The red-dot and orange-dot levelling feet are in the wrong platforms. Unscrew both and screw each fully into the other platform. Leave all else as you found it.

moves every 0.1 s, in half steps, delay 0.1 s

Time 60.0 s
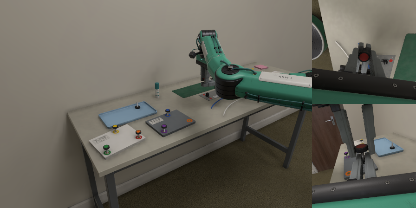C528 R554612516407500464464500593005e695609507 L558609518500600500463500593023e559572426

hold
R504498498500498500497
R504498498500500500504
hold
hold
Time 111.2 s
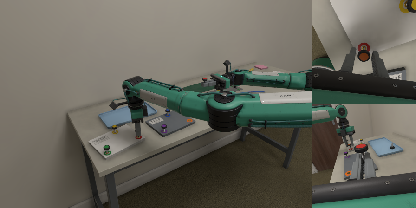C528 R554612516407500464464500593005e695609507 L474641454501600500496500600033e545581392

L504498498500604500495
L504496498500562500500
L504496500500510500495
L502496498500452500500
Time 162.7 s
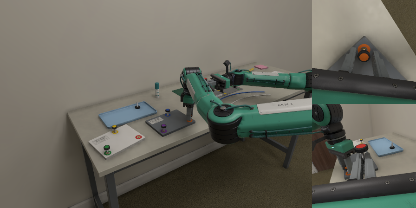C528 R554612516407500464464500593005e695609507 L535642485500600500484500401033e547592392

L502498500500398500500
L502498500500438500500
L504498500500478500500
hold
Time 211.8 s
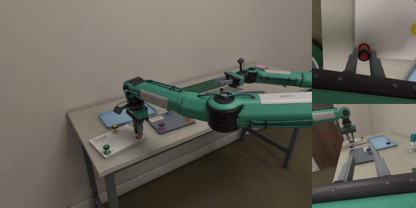C528 R575612524407500464464499593040e717612517 L475642454500600499455501589023e545582392

L504496500502612500500
L504496498502612502500
L504496498502604502500e499498508
L504496498502566500500
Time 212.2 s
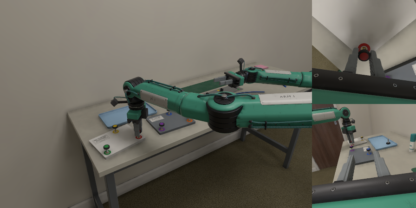C528 R575612524407500464464499593040e717612517 L475642454500600499535501594023e545582392

hold
hold
hold
L502496500502496500510
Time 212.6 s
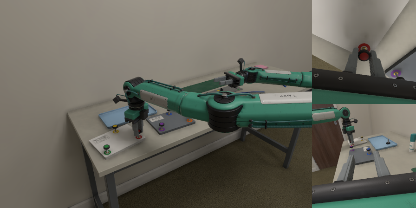C528 R575612524407500464464499593040e717612517 L475642454500600500553500585023e545582392

L502496500500486500500
L504496498500448500500
L504496498500410500500
L504498496500392500500
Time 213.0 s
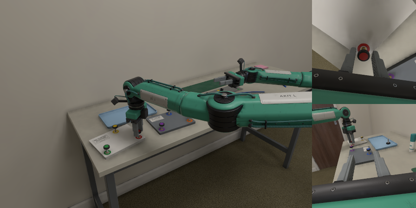C528 R575612524407500464464499593040e717612517 L475642454500600500518500598033e545582392

L504498498500388500500e503498512
L504498498500390500500
L504494500500388500500
L504496498500388500500
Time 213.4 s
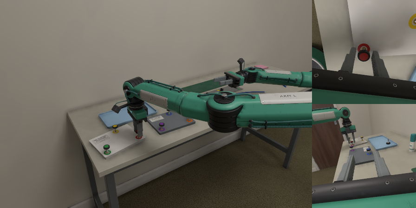C528 R575612524407500464464499593040e717612517 L475642454500600500449500586033e545582392

L504496498500388500500
L504498498500388500500
L504496498500390498500e502496516
L504496498500390498500
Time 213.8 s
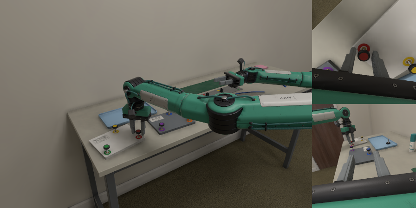C528 R575612524407500464464499593040e717612517 L475642454500600500402500519033e546583392

L502494498500388500500
L504498498498388500500
L504498498498388500500
L506496499500388500500
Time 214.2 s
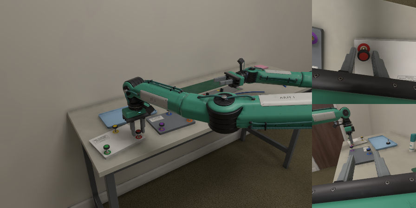C528 R575612524407500464464499593040e717612517 L474642454500600500420500440033e546583392

L504496498500388500500e503498512
L504498498500388500500
L504496500500390500500
L504496498500390500500
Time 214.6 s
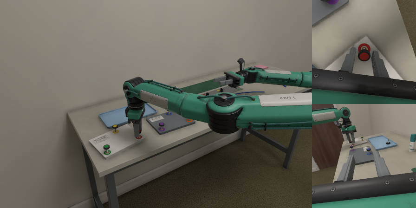C528 R575612524407500464464499593040e717612517 L475642454500600500491500400033e546583392

L504496498500388500500
L504498498500388500500e505500511
L504498498500390500500
L504496496500388500500
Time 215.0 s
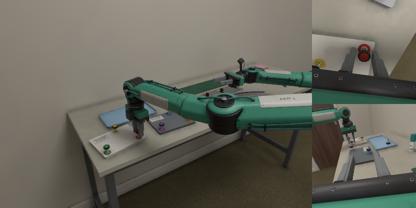C528 R575612524407500464464499593040e717612517 L475642454500600500574500433033e546584393

L504496498500388500500
L502496498500388500500
L504496500500390500500e505498511
L504496498500388500500
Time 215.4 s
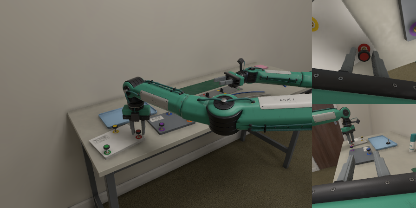C528 R575612524407500464464499593040e717612517 L475642454500600500600500500033e546585393

L502496496500396500495
L504498498500438500500
L504496498500490500495
L504496498500548500500
